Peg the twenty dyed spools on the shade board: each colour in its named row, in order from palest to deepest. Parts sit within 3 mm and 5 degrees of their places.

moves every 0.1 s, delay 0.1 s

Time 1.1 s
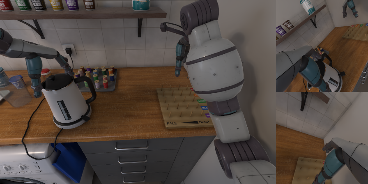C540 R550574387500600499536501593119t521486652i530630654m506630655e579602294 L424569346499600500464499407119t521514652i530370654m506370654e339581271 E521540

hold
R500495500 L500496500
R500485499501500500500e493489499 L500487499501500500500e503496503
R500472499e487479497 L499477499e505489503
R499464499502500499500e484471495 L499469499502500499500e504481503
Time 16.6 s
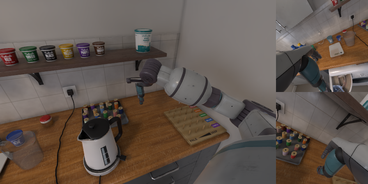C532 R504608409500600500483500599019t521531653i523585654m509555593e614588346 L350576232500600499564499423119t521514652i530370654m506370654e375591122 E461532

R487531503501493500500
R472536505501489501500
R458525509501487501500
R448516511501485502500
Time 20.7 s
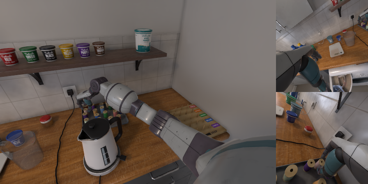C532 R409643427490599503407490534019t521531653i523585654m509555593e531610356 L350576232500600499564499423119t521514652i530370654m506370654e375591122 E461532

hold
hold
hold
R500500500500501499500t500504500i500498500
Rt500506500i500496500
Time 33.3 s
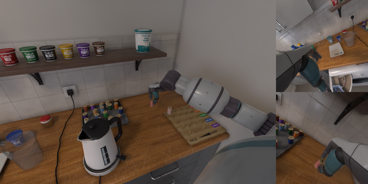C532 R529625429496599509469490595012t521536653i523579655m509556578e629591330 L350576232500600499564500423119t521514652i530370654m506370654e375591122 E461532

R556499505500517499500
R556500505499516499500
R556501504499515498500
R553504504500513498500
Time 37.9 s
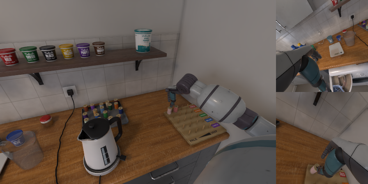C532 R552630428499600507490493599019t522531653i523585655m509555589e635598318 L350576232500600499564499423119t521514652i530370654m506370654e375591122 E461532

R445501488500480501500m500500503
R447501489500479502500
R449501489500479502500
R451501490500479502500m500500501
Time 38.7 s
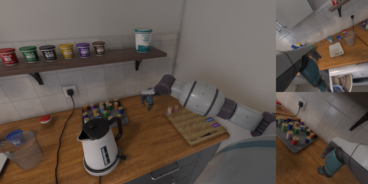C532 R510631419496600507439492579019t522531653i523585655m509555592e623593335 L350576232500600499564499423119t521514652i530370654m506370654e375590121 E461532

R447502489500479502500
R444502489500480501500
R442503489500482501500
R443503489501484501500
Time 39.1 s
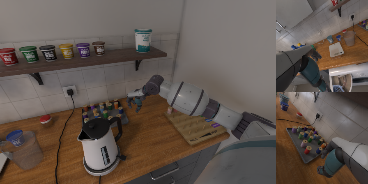C532 R488632415493600505419492559019t522531653i523585655m509555592e608602342 L350576232500600499564499423119t521514652i530370654m506370654e375590121 E461532

R451507490501487501500
R465511492500492501500
R480511495500496501500
hold
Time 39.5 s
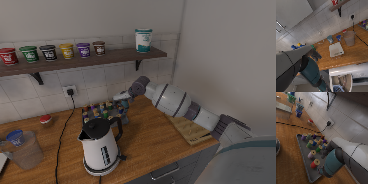C532 R472634411492600504412491546019t522531653i523585655m509555592e597607345 L350576232500600499564499423119t521514652i530370654m506370654e375590121 E461532

R499501500
hold
R500501500
hold
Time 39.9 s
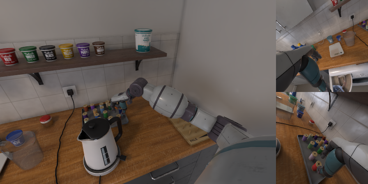C532 R469636411492600504411491545019t522531653i523585655m509555592e595609345 L350576232500600499564499423119t521514652i530370654m506370654e375591122 E461532

hold
R499508501
R498516501
R499521500
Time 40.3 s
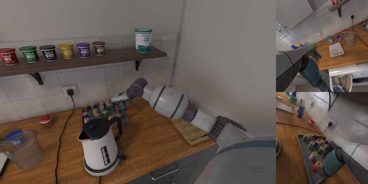C532 R469638411492600504411490545019t522531653i523585655m509555592e595610345 L350576232500600499564499423119t521514652i530370654m506370654e375591122 E461532

R499517501
R500510501
R500504500
hold
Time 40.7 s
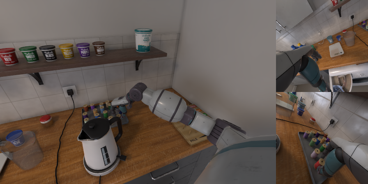C532 R469644411491600504411491545019t522531653i523585655m509555592e595612344 L350576232500600499564499423119t521514652i530370654m506370654e375591121 E461532

hold
hold
R500501500500501500500t499503500i500496500
Rt500505500i501494500
hold
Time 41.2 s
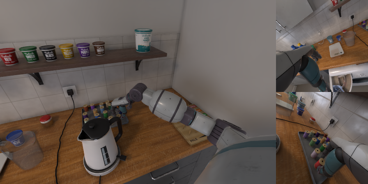C532 R469644411492600504411490546017t521532653i523584655m509555592e595612344 L350576232500600499564499423119t521514652i530370654m506370654e375591122 E461532

Rt500504500i501494500
Rt500501499i500497499
R501497500t500505498i500494498m500499498
R501481500t501510497i501491497m500499496
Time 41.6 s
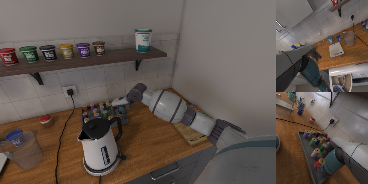C532 R469644411492600504412490546013t521534653i523580655m509555593e595612344 L350576232500600499564499423119t521514652i530370654m506370654e375591122 E461532

R503464501t501511498i501491498
R514455503500502500500m500500496
R528460506499505500500m500500496
R543473509499509500500m500500496
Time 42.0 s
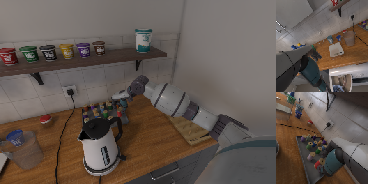C532 R473630412492600505412490547011t521535653i523579655m509554588e597607346 L350576232500600499564499423119t521514652i530370654m506370654e375591121 E461532

R552487511500512500500m500500496e541478486
R557497512500514500500
R558499513500516500500m500500496
R556500512499517500500
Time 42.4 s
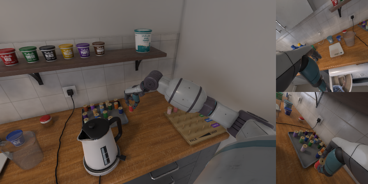C532 R493625417492599506422490562011t521535653i523579655m509554583e612598342 L350576232500600499564500423119t521514652i530370654m506370654e375591122 E461532

R553499512500517500500m500500497e536475481
R552498512500518499500m500501498e525498477
R555499512500520499500e518513474
R556500513500521499500e516516473
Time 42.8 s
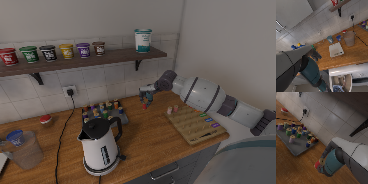C532 R515625422493599508440490579011t521536653i523579655m509555580e627590333 L350576232500600499564500423119t521514652i530370654m506370654e375591122 E461532

R557500513500521499500
R556499513500520499500
R557500513500520498500
R557499513500520498500
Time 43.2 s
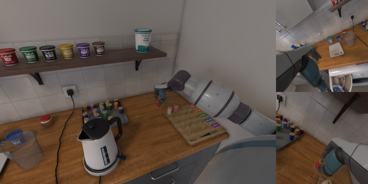C532 R541624427495599509467490594011t521536653i523579655m509555580e634598320 L350576232500600499564500423119t521514652i530370654m506370654e375591122 E461532

R558499513500520499500
R558500513500518499500
R558500513500517499500
R556502513500514498500
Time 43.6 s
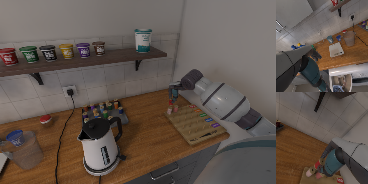C532 R562624432497600510489490599011t521536653i523579655m509555580e635602314 L350576232500600499564499423119t521514652i530370654m506370654e375591122 E461532

R552506512500512499500e504504489
R539512509500508499500
R523517506500505499500
R509515502
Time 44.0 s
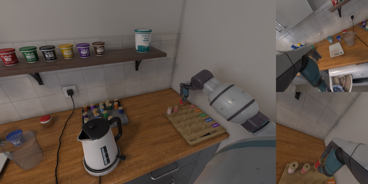C532 R580627436499600510504490599011t521536653i523579655m509555580e637604309 L350576232500600499564500423119t521514652i530370654m506370654e375591122 E461532

R503507501500501499500
hold
hold
hold
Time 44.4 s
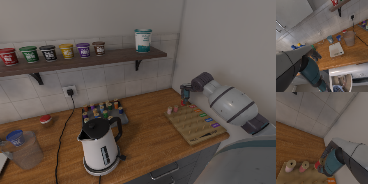C532 R582629436500600510505490599011t521536653i523579655m509555580e637606308 L350576232500600499564499423119t521514652i530370654m506370654e375591122 E461532

R499501500
R499502500
R499505500
R499507500
hold
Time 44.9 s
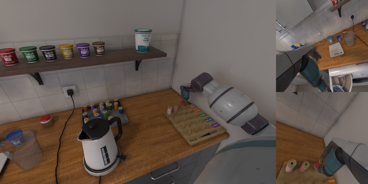C532 R582630436500600510505490599011t521536653i523579655m509555580e636606308 L350576232500600499564499423119t521514652i530370654m506370654e375591122 E461532

R500502500
hold
Rt502509498m500501499
hold
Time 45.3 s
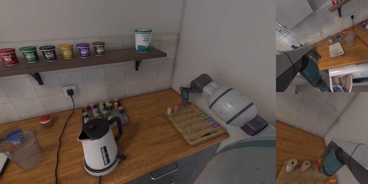C532 R581632436500600510505490599011t521536653i523579655m509555580e636607308 L350576232500600499564499423119t521514652i530370654m506370654e375591122 E461532

R500505500t501505499i500495499
R500515500t499500500i500499500m500499501
R500523500t500499500i500501500
R500523500t500499500
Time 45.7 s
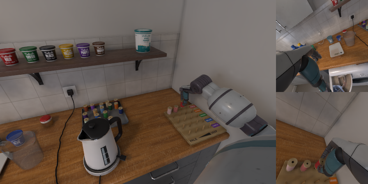C532 R581634437500600510505490599012t521535653i523580655m509556579e636608307 L350576232500600499564499423119t521514652i530370654m506370654e375591122 E461532

R500517500t500499500i500501500
Rt500499500i500501500
Rt500496500i499504500
hold
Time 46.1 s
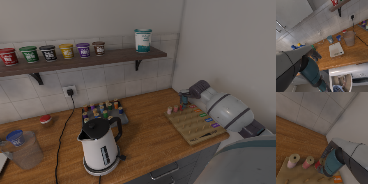C532 R581641436500600509505491599014t521534653i523581655m509555580e635610305 L350576232500600499564499423119t521514652i530370654m506370654e375591122 E461532

Rt500498500m500500503
R500498500m500500507
R499485500m500499509
R495472501m500499508
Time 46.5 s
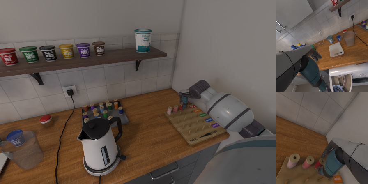C532 R581640436500600509505491599019t521531653i522585655m509555584e635610306 L350576232500600499564499423119t521514652i530370654m506370654e375591122 E461532

R480470504500498500500m500500506e501483518
R463481506500495500500t501500500m500500503
R449492508500492500500m500501503
R443499510500490500500
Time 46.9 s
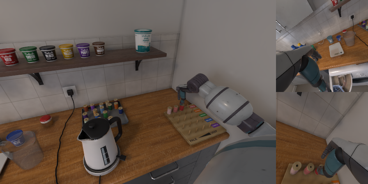C532 R574631438500600510502490599019t521531653i522585655m509554591e635605312 L350576232500600499564499423119t521514652i530370654m506370654e375591122 E461532

R441502510500488500500
R440502510500487501500
R440502509500486501500
R440502510500485501500
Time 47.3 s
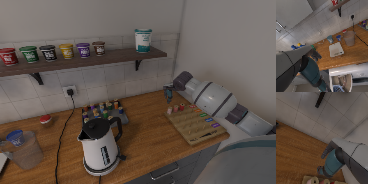C532 R551631442499600509487491599019t522531653i522585655m509555593e629599324 L350576232500600499564499423119t521514652i530370654m506370654e375591122 E461532

R440503510500484501500
R440503511500483501500
R440503510500483501500
R440502510501483502500
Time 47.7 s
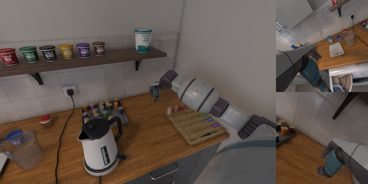C532 R527632446498600508466492594019t522531653i522585655m509555593e618599336 L350576232500600499564499423119t521514652i530370654m506370654e375591122 E461532

R439502510501483502500
R439503510501484501500
R439502510500484501500
R439503510500485501500
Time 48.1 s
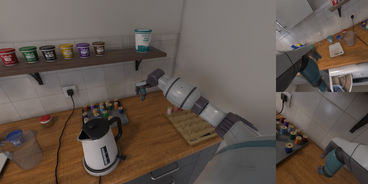C532 R503633450495600508445491583019t522531653i522585655m509555593e600605346 L350576232500600499564499423119t521514652i530370654m506370654e375591122 E461532

R440502511500486501500
R440503510501487501500
R441502510501488501500
R443503509501490500500
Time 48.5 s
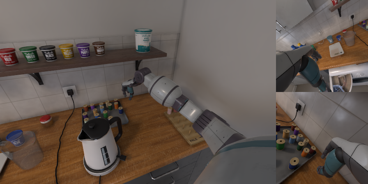C532 R476634454493600506428491569019t522531653i522585655m509555593e573607355 L350576232500600499564499423119t521514652i530370654m506370654e375591122 E461532

R454505507501493500500
R467506505501496500500
R483505503
hold
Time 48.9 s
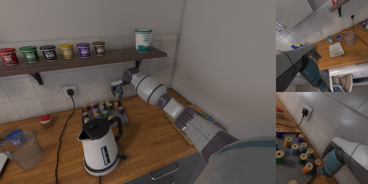C532 R460636457493600505423491563019t522531653i522585655m509555593e561607358 L350577232500600499564499423119t521514652i530370654m506370654e375591122 E461532

R501500500500500501500
hold
hold
R499509501
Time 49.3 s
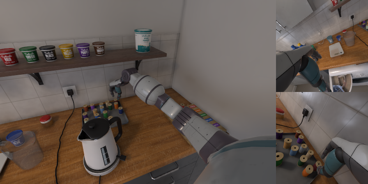C532 R458636457492600506422490562019t522531653i522585655m509555593e559607358 L350576232500600499564499423119t521514652i530370654m506370654e375591122 E461532

R498517501
R499522501
R500517501
R500510500
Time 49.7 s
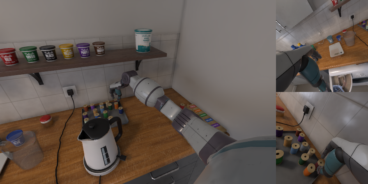C532 R458642457492600505422491562019t522531653i522585655m509555593e558609357 L350576232500600499564499423119t521514652i530370654m506370654e375591122 E461532

hold
hold
hold
Rt500503500i501495500
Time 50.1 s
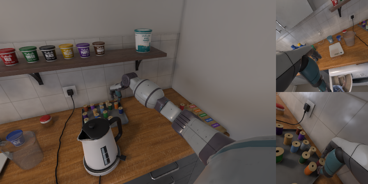C532 R458644457492600506422490562019t522531653i522585655m509555593e558610357 L350576232500600499564499423119t521514652i530370654m506370654e375591122 E461532

R500501500500501500500t500505500i501493500
Ri501493500
R500500500t500504500i501493500
Rt500502499i501495498m500500499
